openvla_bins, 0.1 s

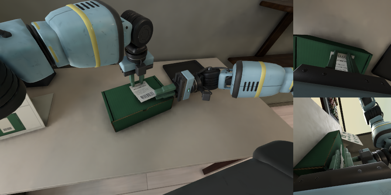R 43 -13 413, -95 29 -11, -10 -64 -77, 14. L -41 -65 473, -6 57 82, 88 -36 31, 28. Base. Head -17 48. Camera 395, 0 -67 -74

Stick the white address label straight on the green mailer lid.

135 125 128 128 128 128 32 128 128 128 128 128 128 65 128 128 128 128 128
